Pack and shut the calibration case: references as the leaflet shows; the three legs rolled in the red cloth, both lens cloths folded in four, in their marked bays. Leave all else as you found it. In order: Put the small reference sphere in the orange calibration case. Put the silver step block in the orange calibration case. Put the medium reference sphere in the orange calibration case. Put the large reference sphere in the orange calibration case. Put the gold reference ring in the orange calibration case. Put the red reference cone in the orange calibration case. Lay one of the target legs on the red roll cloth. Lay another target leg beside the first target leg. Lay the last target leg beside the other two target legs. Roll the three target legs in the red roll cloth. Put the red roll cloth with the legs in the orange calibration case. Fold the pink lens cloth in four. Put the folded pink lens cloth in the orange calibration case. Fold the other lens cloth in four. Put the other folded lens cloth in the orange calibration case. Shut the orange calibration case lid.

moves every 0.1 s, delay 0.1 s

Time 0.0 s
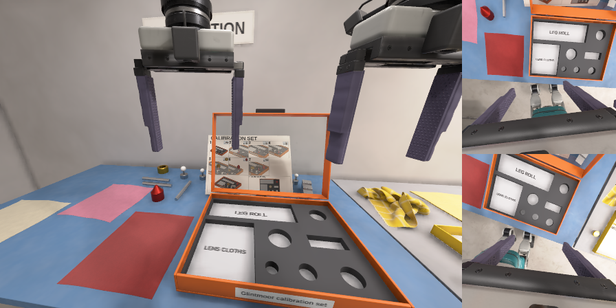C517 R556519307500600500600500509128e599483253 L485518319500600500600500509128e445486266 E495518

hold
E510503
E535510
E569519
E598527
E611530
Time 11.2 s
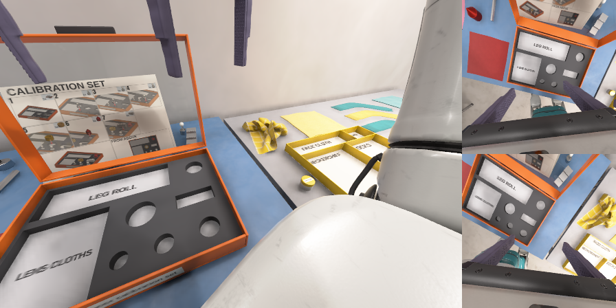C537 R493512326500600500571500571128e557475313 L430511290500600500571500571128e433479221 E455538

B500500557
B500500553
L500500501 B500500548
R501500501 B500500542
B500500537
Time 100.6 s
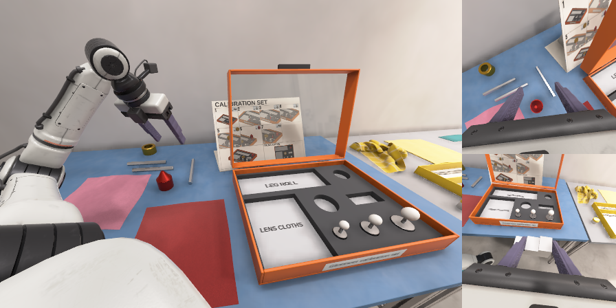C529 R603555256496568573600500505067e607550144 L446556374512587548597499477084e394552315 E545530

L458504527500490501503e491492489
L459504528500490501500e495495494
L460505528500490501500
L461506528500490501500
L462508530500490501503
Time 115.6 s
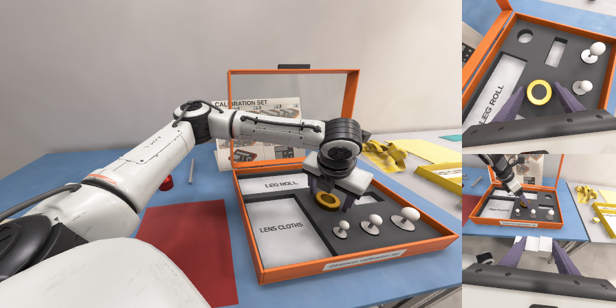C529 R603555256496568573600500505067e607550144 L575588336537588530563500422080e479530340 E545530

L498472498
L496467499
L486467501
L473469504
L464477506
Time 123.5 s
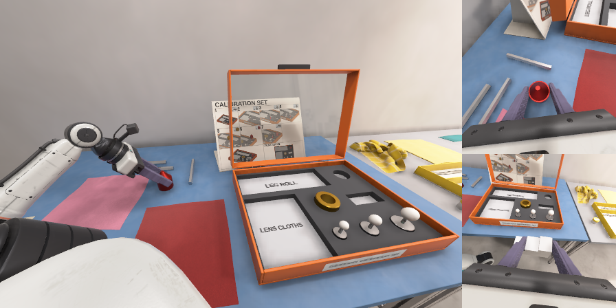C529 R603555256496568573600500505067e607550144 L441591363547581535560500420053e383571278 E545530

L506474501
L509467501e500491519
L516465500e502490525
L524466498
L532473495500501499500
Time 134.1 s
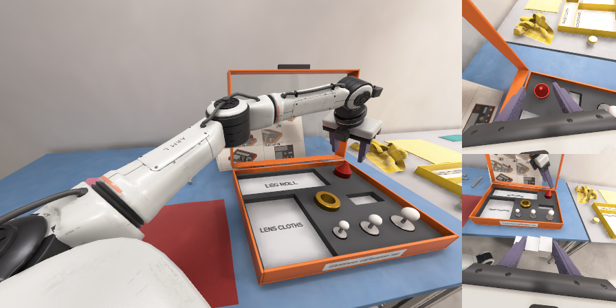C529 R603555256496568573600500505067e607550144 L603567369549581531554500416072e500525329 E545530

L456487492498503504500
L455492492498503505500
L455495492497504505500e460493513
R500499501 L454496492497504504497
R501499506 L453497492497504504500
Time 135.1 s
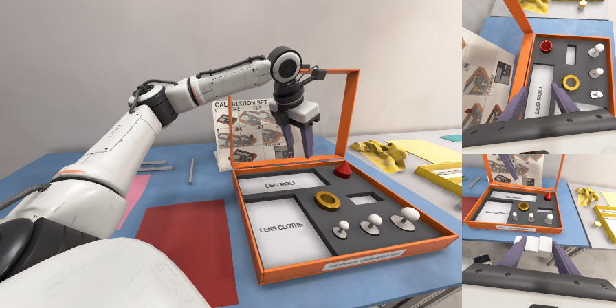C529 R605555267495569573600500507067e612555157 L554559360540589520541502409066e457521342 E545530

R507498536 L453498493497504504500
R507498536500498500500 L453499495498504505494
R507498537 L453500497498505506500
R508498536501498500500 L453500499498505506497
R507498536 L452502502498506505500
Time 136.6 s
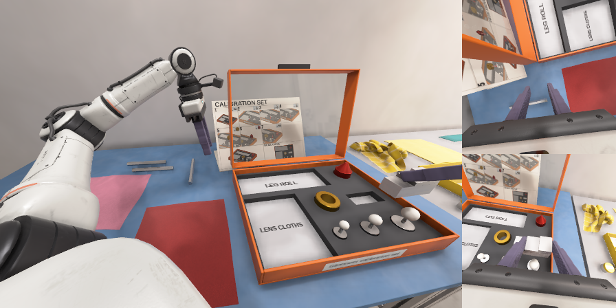C529 R613558328488569571599500516067e610551215 L479564372518598502505501400041e413533333 E545530

R495512533 L460510522500508506500
R496520524 L464511525500508506500
R498527515 L469513529500507505496
R500530507 L480514531501505504500
R500528502e501514495 L490514531501504503500
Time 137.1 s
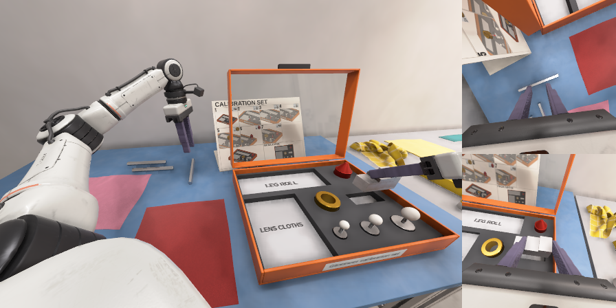C529 R611569342489569572599500516067e603552226 L459571385508600499490499401037e411535332 E545530

R500522499 L496512526501503503500
R500515498 L498508519
R500507499 L500504511
hold
hold
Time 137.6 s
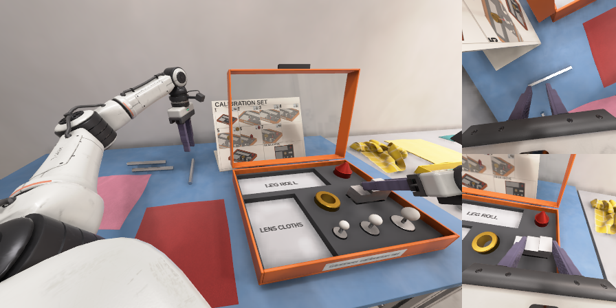C529 R611579342489569572599500516067e603558224 L457576396505600499486499401037e417533335 E545530

hold
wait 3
R499497500
hold
hold
R500499499
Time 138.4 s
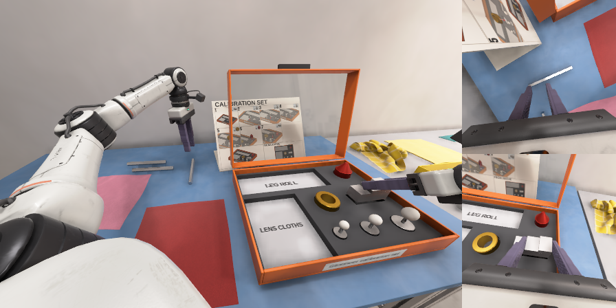C529 R611578342488569572599500516067e603558225 L457576396505600499486500401037e417534335 E545530

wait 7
R499499500
R499501500
R499502500
R500502499
R500501499
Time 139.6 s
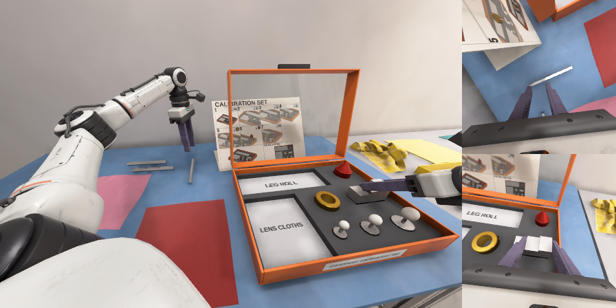C529 R610580342488569572599500516067e603558224 L457576396505600499486500401037e417534335 E545530

R500502500
R500502500
hold
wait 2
R500500500
R500501500
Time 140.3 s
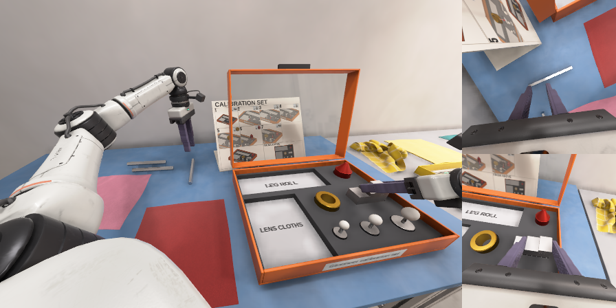C529 R611581342488569572599500516067e603559224 L457576396505600499486500401037e417534335 E545530

R499503500
R499504499
R500504499
R500504500
R500503500
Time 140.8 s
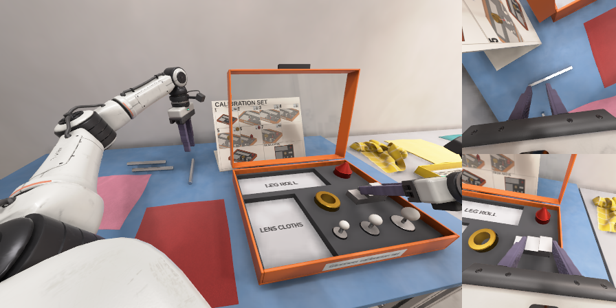C529 R611583342488569572599500516067e603561224 L457576396505600499486500401037e417534335 E545530

hold
R500500500
hold
hold
R500501500500500500513
R500500500
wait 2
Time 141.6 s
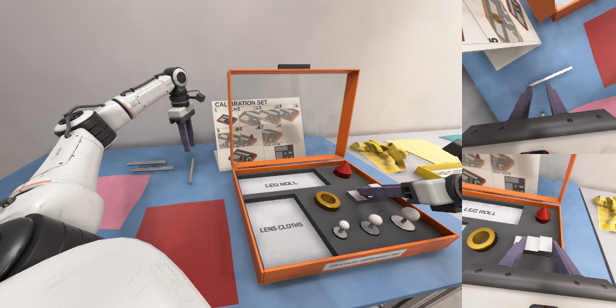C529 R611584342488568572599500516067e603561224 L457576396505600499486500401037e417534335 E545530

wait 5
R500501500
hold
hold
hold
R500498500 L500498500e499496499
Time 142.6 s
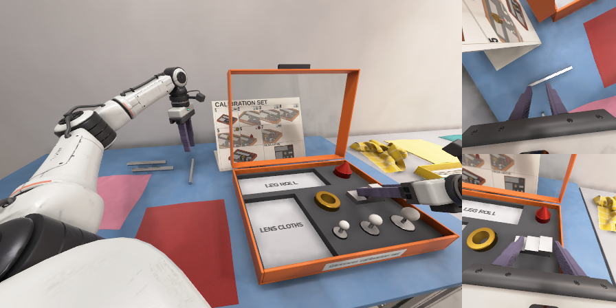C529 R611585342488568572599500516080e603561224 L457576396505600499487500401037e417534335 E545530

R500493500e500491500 L500493500e499490499
R500485500e500484500 L500485500e499484500
R501478499e500478500 L500479500e500479500
R500474500e501475501 L500474500e501476500
R500473500e501476501 L500473500e501477500
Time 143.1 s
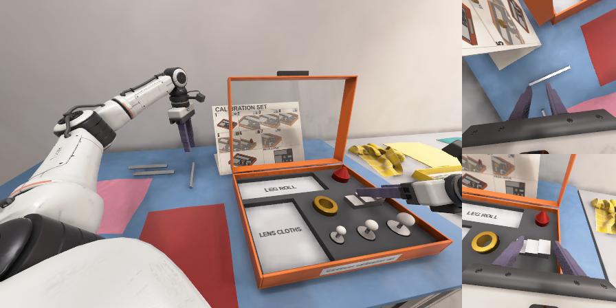C529 R611585342488568572599500516080e603561224 L457576396505600499487500401037e417533335 E545530

R500478500e500479501 L500477500e500480500
R500479500e500479500 L500479500e500479500
R500479500e500478500 L500479500e500479500
R500478500e500478500 L500478500e500478500
R500481500e500480500 L500482500e498479499
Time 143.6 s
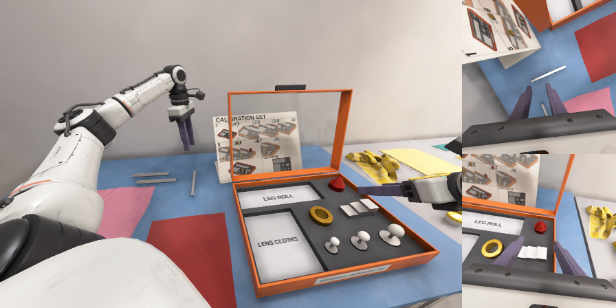C529 R611583342488568572599500516080e603560224 L457574396505600499487500401037e418533335 E545530

R500488500e500485499 L500489500e498484499
L500496500
hold
hold
hold
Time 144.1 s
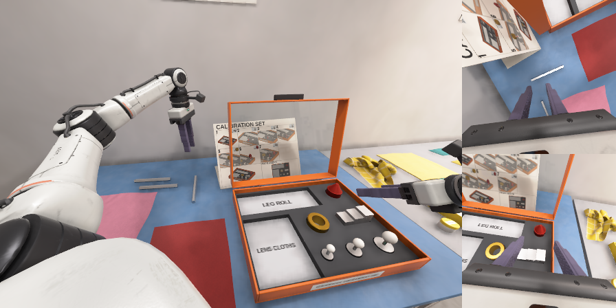C529 R611585342488569572599500516080e603561223 L457576396505600499486500401037e417533335 E545530

hold
B500500502
B500500514
B500500531
R498500501 L497500500 B500500547
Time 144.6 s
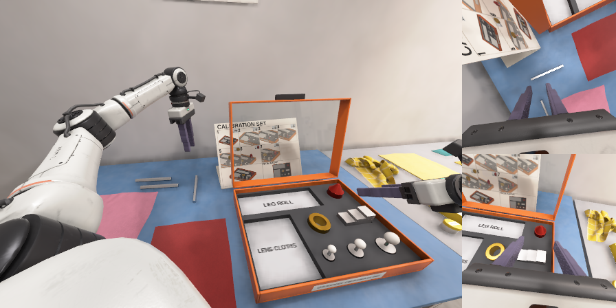C529 R611585342488568572599500516080e603561224 L457576396505600499486500401037e417533335 E545530

R498500502 B500500556
B500500558
B500500550
B500500536
B500500517
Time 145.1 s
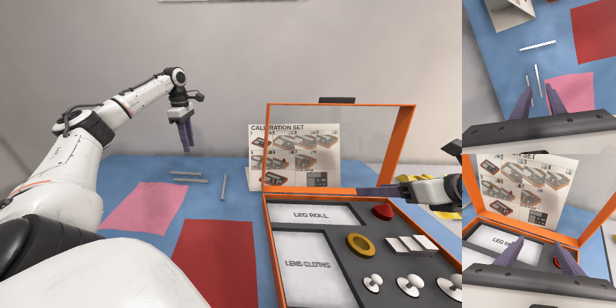C529 R611585342488569572599500516080e603561224 L457576396506600499487500401037e417533335 E545530

R502500498 L502500500
hold
R500500499 L501500500
hold
hold
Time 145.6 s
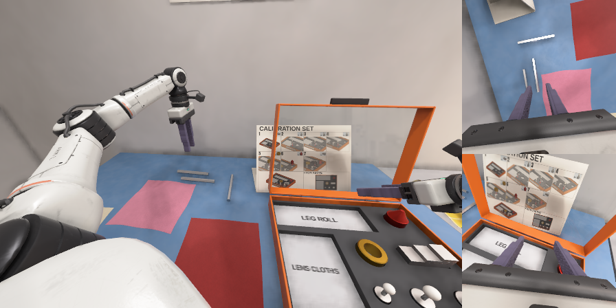C529 R611585342488568572599500516080e603561224 L457576396505600499486500401037e417533335 E545530

hold
hold
E495511
E486529
E479542
E481538
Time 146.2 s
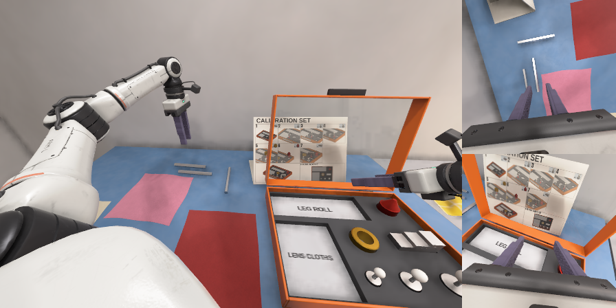C533 R607583346486568572598500519080e603560227 L452574395505600500490500401037e414532333 E543534

hold
hold
hold
hold
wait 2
R499500499 L500501500
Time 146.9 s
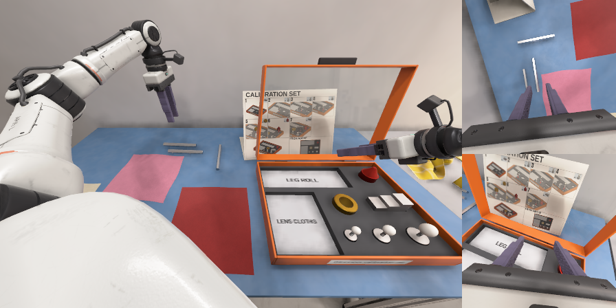C539 R601581353482568571597500525080e603557234 L443572393505600500495500400037e408529329 E540540

R497499493498498499500 L500505501
R496499485495496497495 L501510501500500500497
R493498476493494495500 L501516502500500501500
R490498469491492494491 L501521503
R489497463489491494500 L501525503500500501500
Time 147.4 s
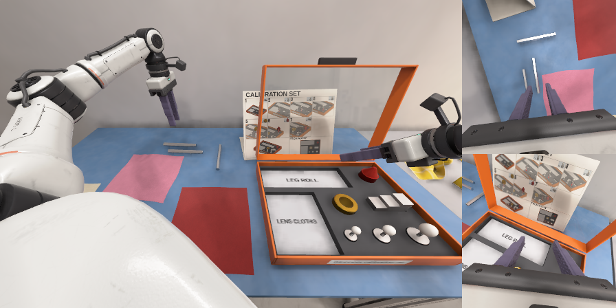C539 R598580344481575564595497531071e605556232 L443578394504600500495500400034e408530329 E540540

R488497460487490493496 L502527504500500501500
R487496458487490492500 L502527504500500501500
R487496457487489492496 L502528504501500501497
R488496457486489493500 L502528504501501501500
R488496458486489493496 L502528504500501501500
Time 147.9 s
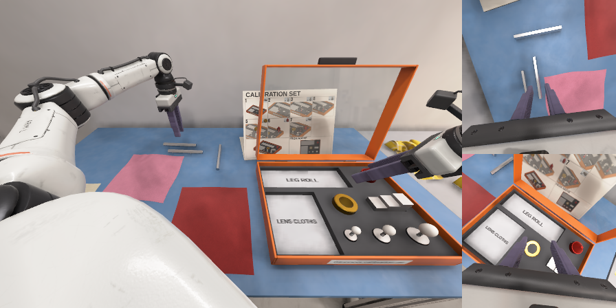C539 R591578322484589542586492550063e610551227 L444593396502600500495500400031e408534330 E540540

R488496458487489493500e505485495 L502528504500500501500
R488496457487489492496e506481493 L502527503501500501500
R488494457486490492500e506475492 L502527502501500501500
R489494458486490493497 L501528501
R490495461487490494500e504470492 L500526501e500504500
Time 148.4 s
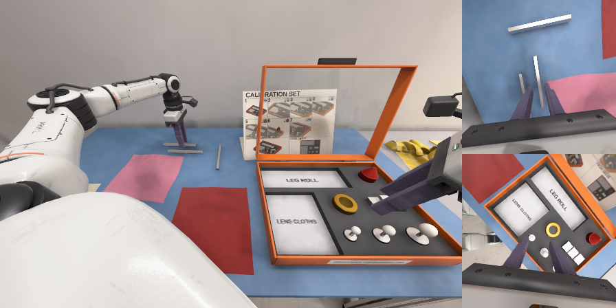C539 R585576299492598517574494567052e613542223 L445609397500600500494500400031e410537331 E540540

R491496465489491494500e503466491 L500522501e501504501
R493496472492494495500e501472493 L500517500e502502501
R495498480493496497500e500481495 L500512500
R497498490496497499500e499490499 L500506500
Re499497501
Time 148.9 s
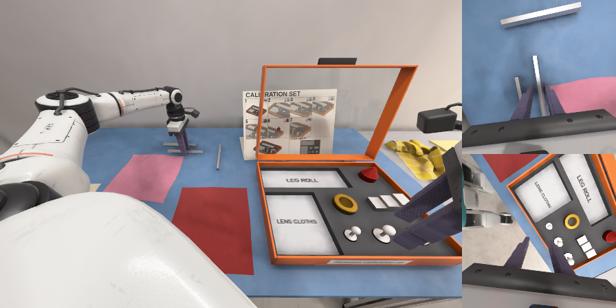C539 R581574284500600501565499576052e614528219 L445619397500600500494500400031e411538331 E540540

hold
hold
L500500500500500500495
hold
hold
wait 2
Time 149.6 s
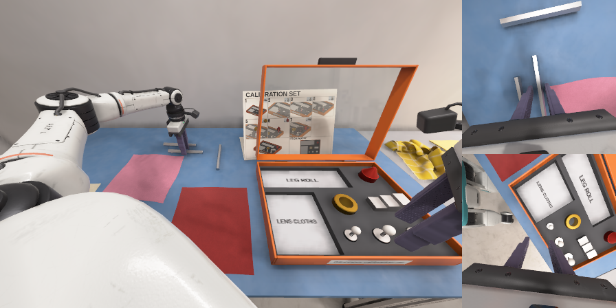C539 R581573284500600500564500577052e614527219 L445619397500600500494500400030e411538331 E540540

L500500500500500500495
hold
L500500500500500500495
hold
L500500500500500500495
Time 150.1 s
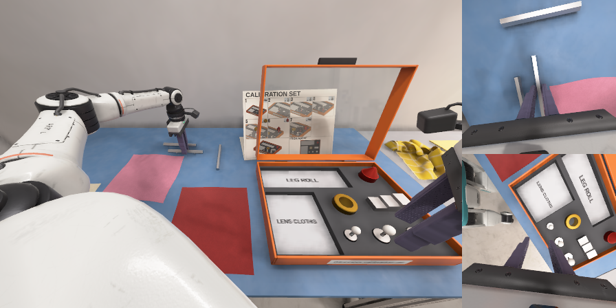C539 R581573284500600500564500577052e614527219 L445619397500600500494500400017e411538331 E540540

hold
L500500500500500500495
hold
L500500500500500500504
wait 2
L500493500
L500484500
L501475499
L503470496
L509474484
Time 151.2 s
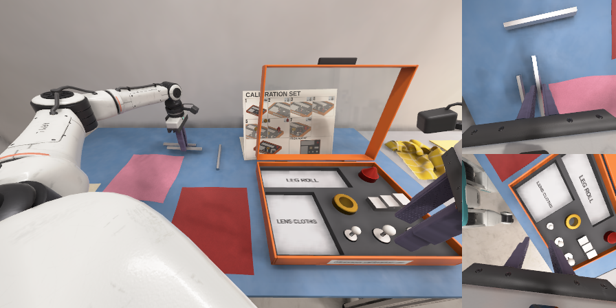C539 R581573284500600500564500577052e614527219 L445612397500600500494500400017e410537331 E540540

L516482471
L520489465499499500500
L522494463
L522497463499499500500
L522499462499499500500
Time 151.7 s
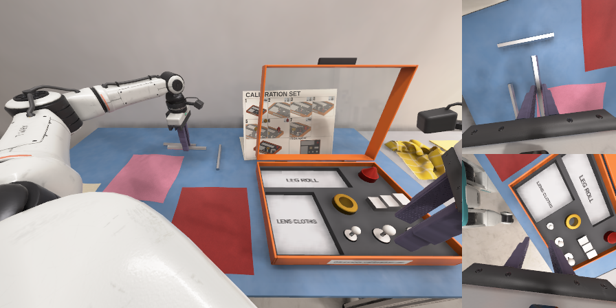C539 R581573284500600500564500577052e614527219 L454603383500600501495501400017e404536326 E540540

L522499462499499499500
L522499462499499499500
L522499462499499500500
L522499462499499500500
L522499463
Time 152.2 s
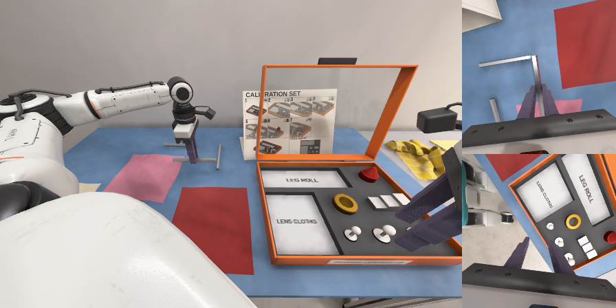C539 R581573284500600500564500577052e614527219 L466602362500600501497501400017e401537324 E540540

L522499463499499500500
L521501463e508496506
L521502463499499500500e510495507
L521505463499499499500e511496507
L519510464
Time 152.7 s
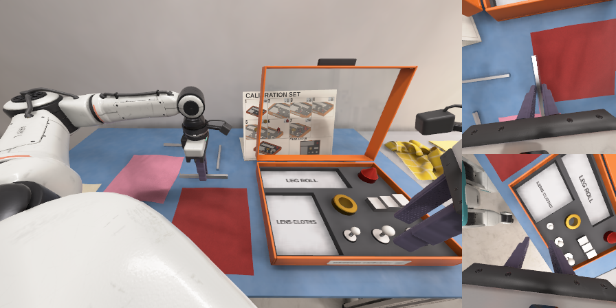C539 R581574284500600500564500577052e614527219 L478603341499600501499501400017e404536327 E540540

L514517472
L508524480
R500500500 L505523487
L503517492
L501512496
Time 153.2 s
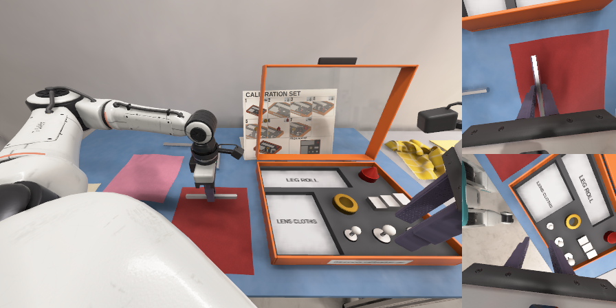C539 R581573284500600500564500577052e614527219 L484611328500600500500500400017e410537331 E540540

L500509499
L500507500500499500500
L500507500
hold
hold
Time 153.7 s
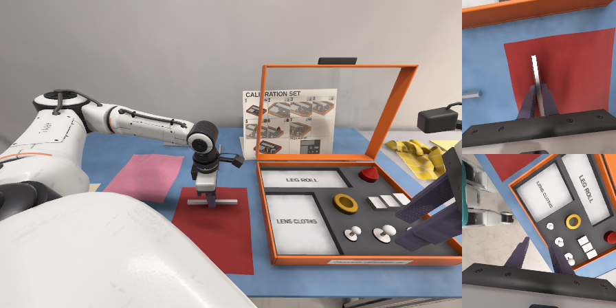C539 R581573284500600500564500577052e614527219 L485618326500600500500500400017e411538331 E540540

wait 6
L500500500500500500490
L500501500500500500510
hold
hold
hold
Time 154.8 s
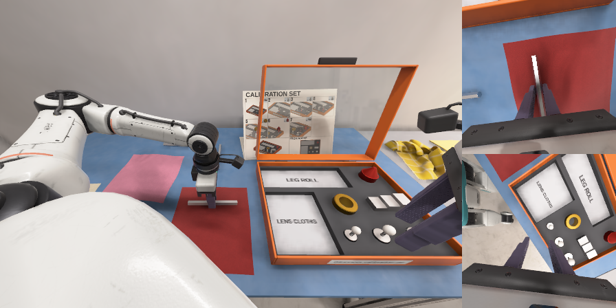C539 R581573284500600500564500577052e614527219 L485618326500600500500500400027e411538331 E540540

hold
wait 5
L500493500
L500484500
L500475501
L498471503
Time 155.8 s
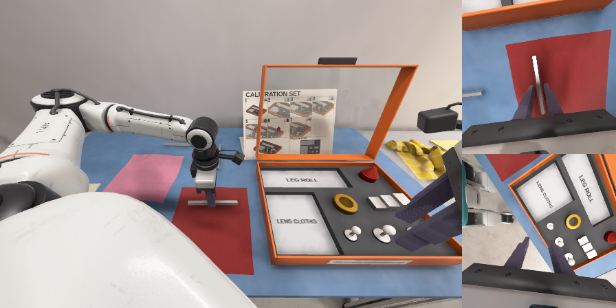C539 R581573284500600500564500577052e614527219 L485613327500600500500500400027e410537331 E540540

L492474514
L485480526500501500500
L480487532
L478492535500501501503
L478496536
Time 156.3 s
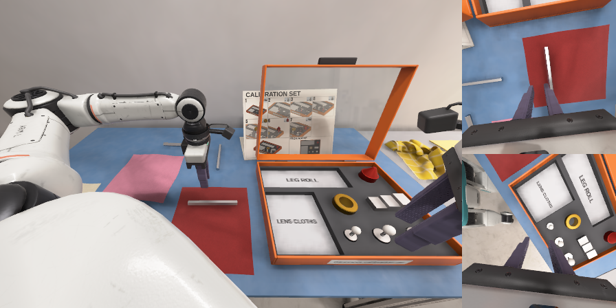C539 R581573284500600500564500577052e614527219 L478602338500600500499500400027e404536327 E540540

L479497537
L479498537500501500500
L478499536
L478499536501501500500
L478498536
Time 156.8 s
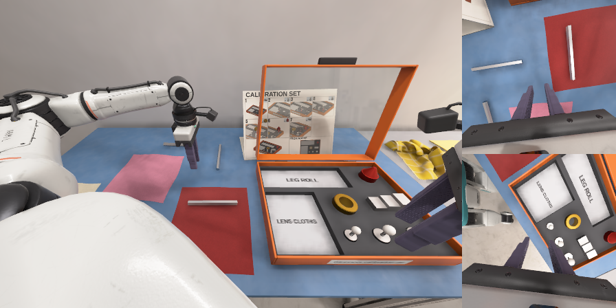C539 R581573284500600500564500577052e614527219 L466601358500600499498499400030e400537323 E540540

L478498536
L478499536501501501500
L479499537
Re500500499 L479499537e507495506
L478499536501501500500
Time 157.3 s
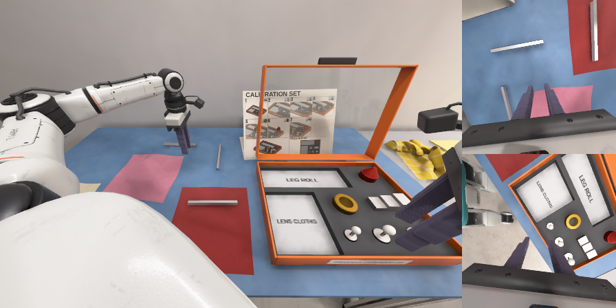C539 R581573284500600500564500577052e614527219 L454600378500600499496499400030e401537324 E540540

L479499537
L479501536
L479502537
L479505537501501500500
L481509535
